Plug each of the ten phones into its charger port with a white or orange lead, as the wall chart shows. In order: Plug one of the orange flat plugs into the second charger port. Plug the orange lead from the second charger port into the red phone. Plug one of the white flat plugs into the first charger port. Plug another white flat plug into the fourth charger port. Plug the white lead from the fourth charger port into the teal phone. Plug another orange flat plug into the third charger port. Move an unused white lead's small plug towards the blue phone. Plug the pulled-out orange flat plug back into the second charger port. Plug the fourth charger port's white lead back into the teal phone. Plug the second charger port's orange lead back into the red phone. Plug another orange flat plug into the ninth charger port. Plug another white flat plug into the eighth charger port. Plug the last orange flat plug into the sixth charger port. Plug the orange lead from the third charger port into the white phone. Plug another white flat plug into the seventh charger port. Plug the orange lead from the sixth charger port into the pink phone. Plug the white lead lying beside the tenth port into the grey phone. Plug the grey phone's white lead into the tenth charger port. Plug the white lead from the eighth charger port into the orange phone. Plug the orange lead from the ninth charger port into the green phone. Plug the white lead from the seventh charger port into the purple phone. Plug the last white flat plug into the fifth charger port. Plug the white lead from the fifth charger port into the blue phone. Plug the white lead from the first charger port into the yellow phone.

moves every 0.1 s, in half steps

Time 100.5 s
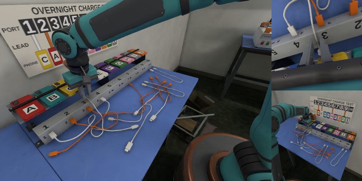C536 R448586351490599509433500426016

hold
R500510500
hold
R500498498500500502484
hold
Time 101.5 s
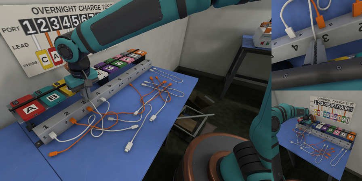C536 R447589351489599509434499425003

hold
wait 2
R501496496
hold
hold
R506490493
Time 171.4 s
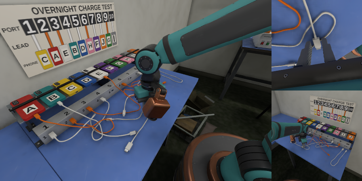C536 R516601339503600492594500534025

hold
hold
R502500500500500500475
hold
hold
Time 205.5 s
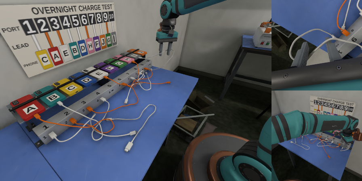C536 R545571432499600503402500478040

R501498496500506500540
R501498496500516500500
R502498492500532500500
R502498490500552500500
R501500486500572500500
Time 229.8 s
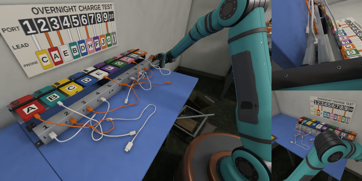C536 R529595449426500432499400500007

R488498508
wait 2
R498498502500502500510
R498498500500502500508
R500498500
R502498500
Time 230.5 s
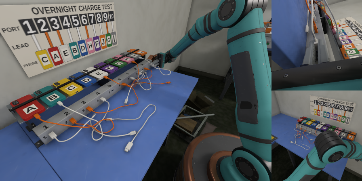C536 R528595450426500432500400500012

R514498509
R528496521502502500503
R546492533
R553488538507504497500
R549474527519508488500
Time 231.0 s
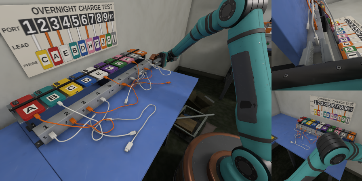C536 R534595455425502434499400499018

R543454510536514475500
R535430491556522461500
R531416478569530450500
R520420466574536443500
R510430455573540440500
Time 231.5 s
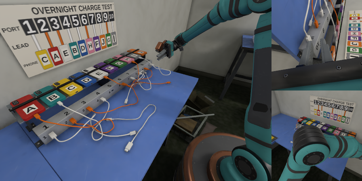C536 R540583453422543454470411466018

R493448441570544436500
R479462428566548433500
R471472418560550431500
R470476413556552433500
R470476415552552434500
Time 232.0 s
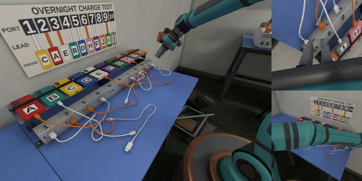C536 R535577439444583501426451454018

R465484416548552439500
R458492415543548446500
R451504415539546451500
R439524417535542461500
R430546421532538468500
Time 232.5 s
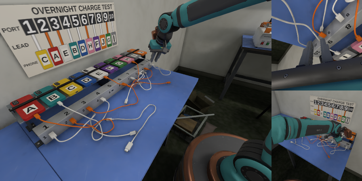C536 R527578423481592536404491474018

R434568446525528479500
R450582477517518487500
R470576504510510494500
R485560513
R493538511
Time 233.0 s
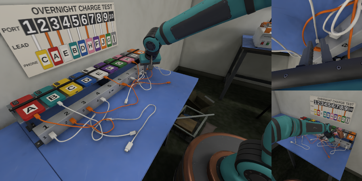C536 R519592420493589546401500484018

R499518506
hold
hold
hold
R501508506500504500500
R499520512500508500500
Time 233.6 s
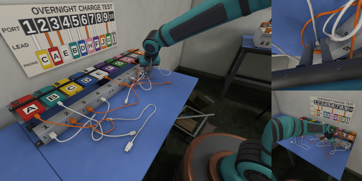C536 R518594421493589546401500484018

R498532518500510500500
R498536520500510500500
R498534518500508500500
R501528515
R502518511
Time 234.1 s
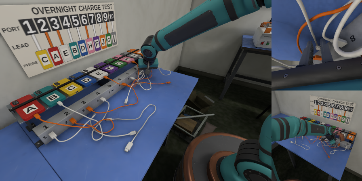C536 R518601425496589546401500490018

R501508504
hold
R500498498500500500482
hold
hold
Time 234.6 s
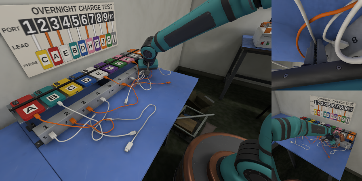C536 R518602425496589546400500490003

hold
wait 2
R503488488498496500500
R503478476496492501500
R505460466494484501500
R506446462492476500500
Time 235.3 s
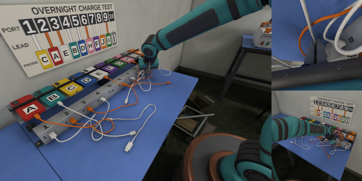C536 R518599422494590544401500485003

R505428466492470498500
R501418476492468498500
R487420495496472499500
R473434512500480500500
R461460528502488500500
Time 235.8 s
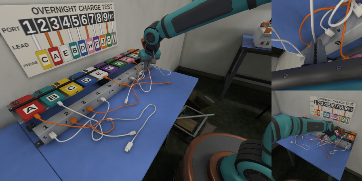C536 R516585420487591539405500468003

R458488534504494501500
R466508531503496503500
R477520521505498503500
R489516512
hold
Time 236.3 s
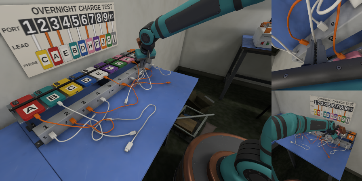C536 R511587425485590541406500466003

hold
hold
hold
hold
hold
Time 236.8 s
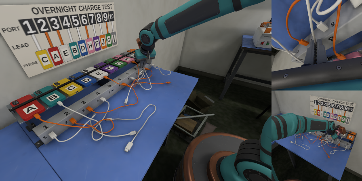C536 R510588425485590541406500466003

R502498500498500500523
R502498502494500499500
R501500506487502495500
R498502510479502493500
R497502514475504490500
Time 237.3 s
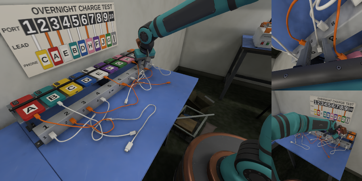C536 R510588426488593535406500467026

R497504514475502492500
R498500510483502494500
hold
hold
hold
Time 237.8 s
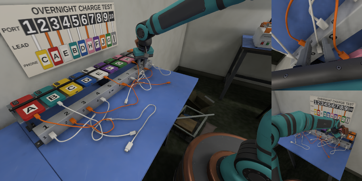C536 R510589428491596526405500468026

hold
R498498508494502499496
R494498519490504498500
R490500528487506495500
R489500530485506495500
R491502523489506495500
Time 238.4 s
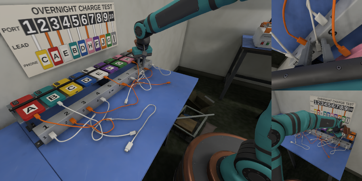C536 R508589431494598521405500470022

hold
hold
hold
hold
R500498498500500500478
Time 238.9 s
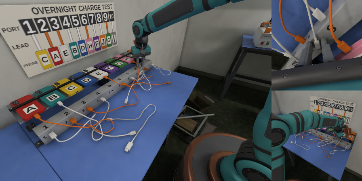C536 R508589433495598518404500472021

hold
hold
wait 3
R506480491502502502500
R509460486502506502500
R512430482502514500500
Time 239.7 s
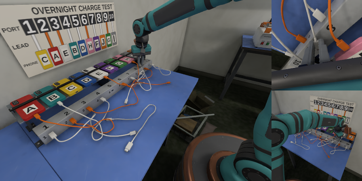C536 R508587432495598519404500473011

R516412485502520500500
R524416503500526500500
R533428526498526500500
R543454546496524499500
R546476561494522499500
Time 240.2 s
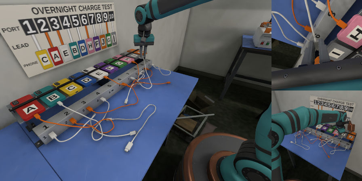C536 R513574435498598518401500488011

R546490559496518499500
R538494551496514499500
R528496533
hold
hold
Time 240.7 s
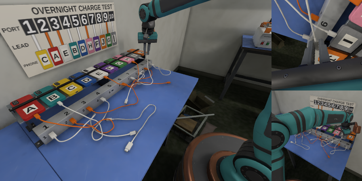C536 R519573443499599516400500496011

hold
hold
hold
R507500506500488500500
R511502513498474500500
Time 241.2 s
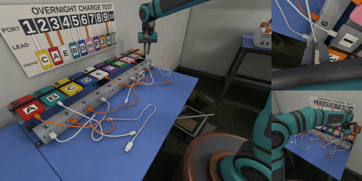C536 R519573444499599516400500494011

R518506520496460499500
R523508526494450501500
R525508528496444501500
R525508528496442499500
R521510523498440500500
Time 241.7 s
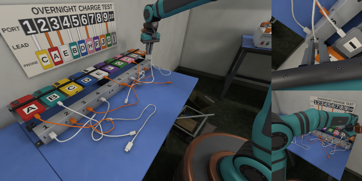C536 R523575449495599512408500461011

R518510520498440500500
R515512518498440500500
R511512515500440500500
R509512514500442500500
R507512514500446500500
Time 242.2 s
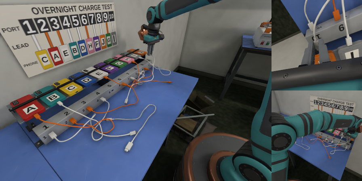C536 R525578452491599508430500429011

R497508516500458500500
R488506518500472500500
R486502515
hold
hold
